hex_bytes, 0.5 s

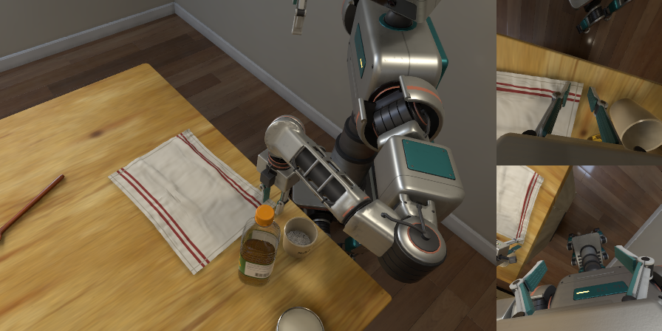R 161 519 938, 0 100 0, 9 0 100, 144. L 116 850 565, 0 100 0, 70 0 -71, 42. Camera 877, 4 78 63, 100 -6 0

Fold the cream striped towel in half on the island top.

80080080080080080000280080184A7FC80E7E0BBF
